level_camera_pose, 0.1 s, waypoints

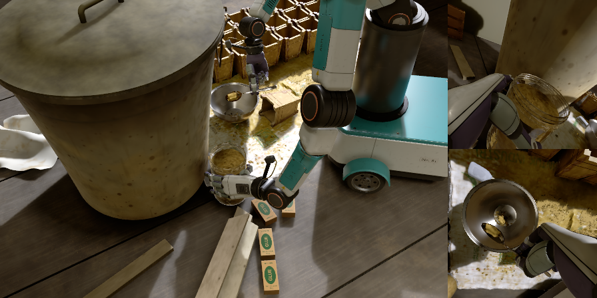R 62 1064 1291, 5 54 -84, 9 84 54, 0, tips 15 41 120, 24 54 121, 6 55 122, -8 29 64, -17 31 56. L -36 1078 933, -24 43 87, 96 0 27, 93, tips 11 16 118, 22 -114 112, 4 -102 122, -12 -97 119, -28 -112 91. Camera 1204, -3 72 69, 100 4 0
R515766573505554416509584554000t500500500i500500500m500500500r500500500l500500500 L491769483476543587596500527093t500500500i500500500m500500500r500500500l500500500

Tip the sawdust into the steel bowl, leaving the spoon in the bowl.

R515768574512565425508574566000t501510496i499495498m499495498r500500499l501500501 L492769483t499497501i500499500m500501500r500504501
